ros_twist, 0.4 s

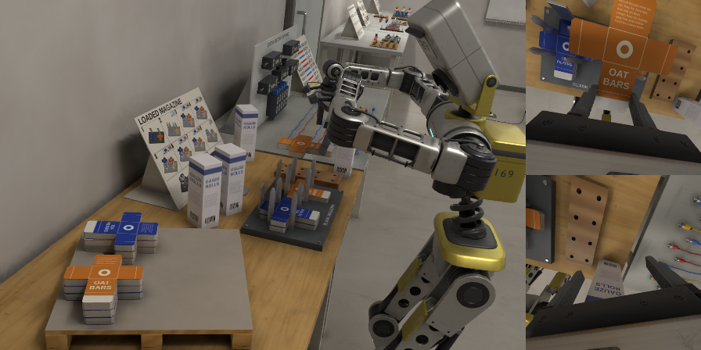R 410 -430 168, 0 0 -100, 40 -92 0, 110. L 392 -109 210, 20 -1 -98, -9 -100 -1, 56. Base. Camera 358 1423 771, 13 -91 -40, -98 -18 9

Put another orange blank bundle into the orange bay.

right_twist: {linear: {x: 0.000, y: 0.000, z: 0.000}, angular: {x: 0.00, y: 0.00, z: 0.00}}
right_gripper: {position: 0.110}
left_twist: {linear: {x: -0.019, y: -0.072, z: -0.087}, angular: {x: 0.01, y: 0.01, z: -0.05}}
left_gripper: {position: 0.042}
cmd_vel: {linear: {x: 0.000, y: 0.000}, angular: {z: 0.000}}
